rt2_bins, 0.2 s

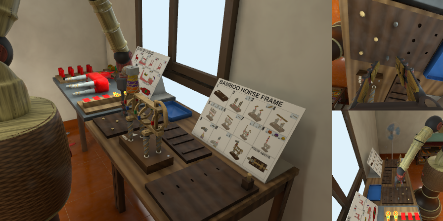R 537 203 805, 4 -15 -99, 95 30 -1, 53. Base. Camera 109 -818 1320, 48 77 -42, 86 -52 2

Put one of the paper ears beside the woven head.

0 128 128 116 128 128 128 204 128 128 128
